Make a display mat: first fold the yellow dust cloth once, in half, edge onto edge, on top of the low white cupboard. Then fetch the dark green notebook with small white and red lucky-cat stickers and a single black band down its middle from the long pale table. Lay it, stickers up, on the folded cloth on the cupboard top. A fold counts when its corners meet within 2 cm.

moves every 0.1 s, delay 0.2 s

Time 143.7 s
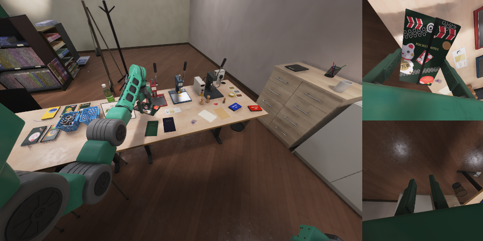C546 R589633245516598513436500577030e513616184 L442639415500600500542500591094e429589321 E562546

B547474466
B542477470
B536480474
B530484478
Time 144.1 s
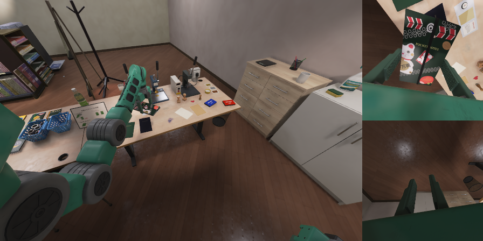C546 R590633245516598513436500577030e516616183 L442639415500600500542500591094e434589321 E562546

B524487483
B518490487
B512494492
B506498496
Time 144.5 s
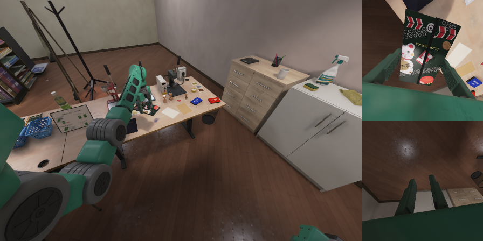C546 R590633245516598513436500577030e516616183 L442639415500600500542500591094e434589321 E562546

B504501497
B508503495
B516505490
B524507485
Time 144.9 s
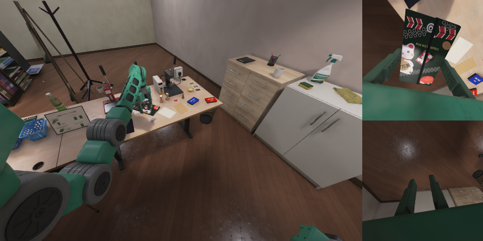C546 R589633245515598513436500577030e516616183 L442639415500600500542500591094e434589321 E562546

B532510481
B538512477
B544513474
B549515470
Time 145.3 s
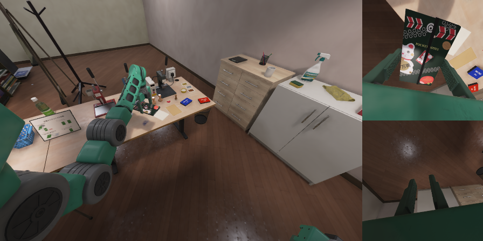C546 R589633245516598513436500577030e516616183 L442639415500600500542500591094e434589321 E562546

B554516467
B559517464
B563518462
B566520460
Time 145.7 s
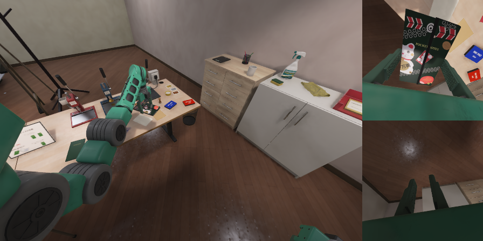C546 R589633245516598513436500577030e516616183 L442639415500600500542500591094e435589321 E562546

B568520459
B570520458
B571520457
B571521457
